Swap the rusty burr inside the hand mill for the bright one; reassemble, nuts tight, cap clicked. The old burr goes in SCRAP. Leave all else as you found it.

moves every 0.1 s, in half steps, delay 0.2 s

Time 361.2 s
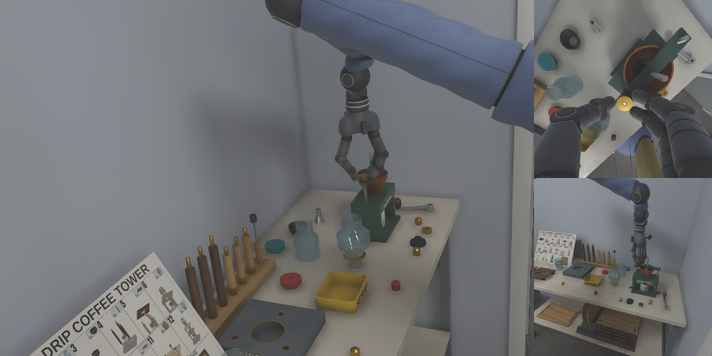C522 R543663629500600500599500511026t500475676i515524678m485523678e511531534

R503496500503602500500
R504498499501604499500t500504500i500495500m500496500
R504498499500606500500i500494500e539466524
R503500497500606500500t500505500m500495500
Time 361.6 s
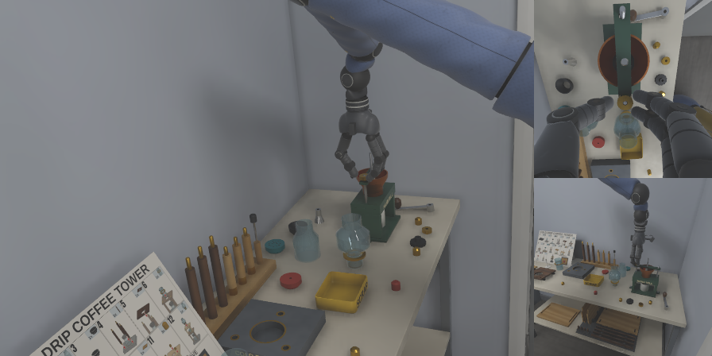C522 R543663629500600500580500440029t500473676i515525678m485525678e517522536

R503498497501602499500t500504500i500498499m500495500e540466523
R503498497501596499500t500504500i500500499m500495500
R502496496501562499500t500499500m500495500
R500496497501516499500t500502499i500498499m500499499
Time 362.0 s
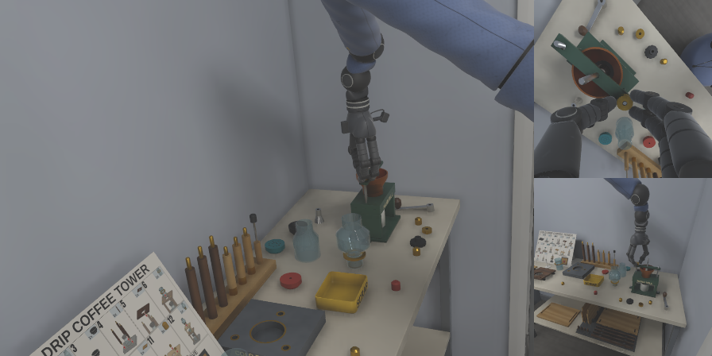C522 R543663630500600500515500401020t500478677i515520678m485520678e525513539

R500496497500470500500t500506498i500495499m500497499
R501496499500436500500t500509497i500494499m500497498
R501496499500412500500
R500496497499400501500t500509497i500492498m500495498e466546498
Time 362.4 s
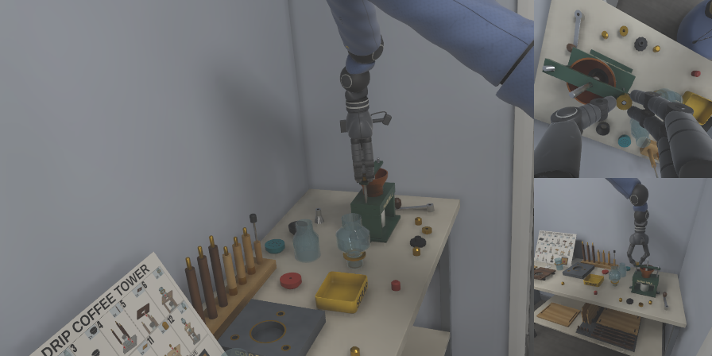C522 R543663629500600500498500400019t500478677i515521678m485518678e527512539

R500496497499396501500t500509497i500491497m500494498
R500496497499394501500
R502496496499394501500e470548500
R502496496499394501500
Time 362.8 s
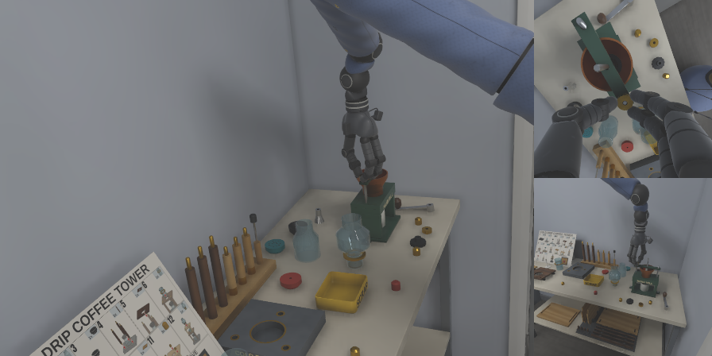C522 R543663629500600500563500422017t500480676i515521678m485519678e519520537

R503494497499396501500
R501494499499398501500e477544502
R501496499499400501500
R503494497499400501500
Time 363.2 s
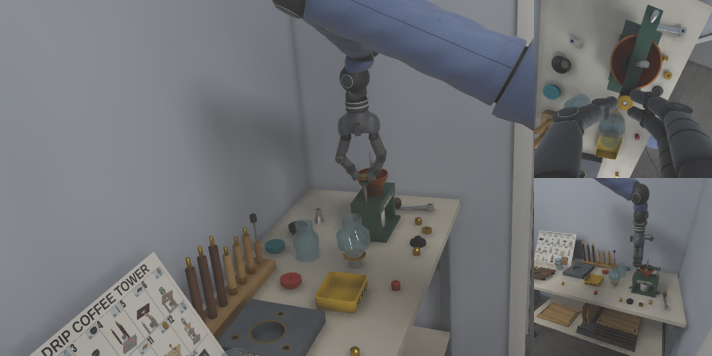C522 R543663629500600500599500489017t500480676i515520678m485519678e512530534

R501494499501420501500t500505498i500496499m500496499
R501494499501460501500t500501500i500499500m500499500
R501494499500506500500t500499500i500502500m500501500e509494513
R501494501500548500500t500497500i500503500m500503500
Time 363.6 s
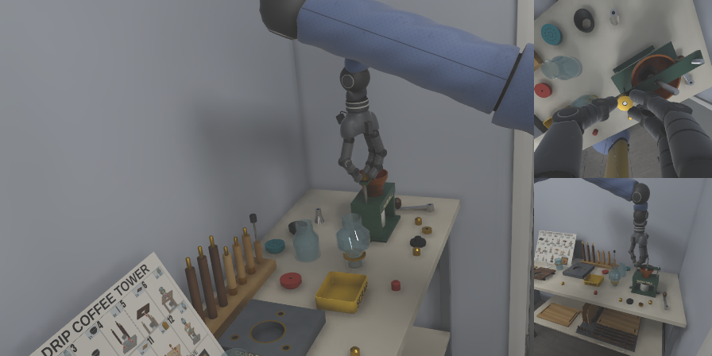C522 R543663628500600500584500555017t500480676i515520678m485519678e507538533

R501492501500578500500t500496500i500504500m500504500
R500494500501594501500i500504500
R501496499503598500500i500502500e528466515
R501496499501600499500t500498500m500501500
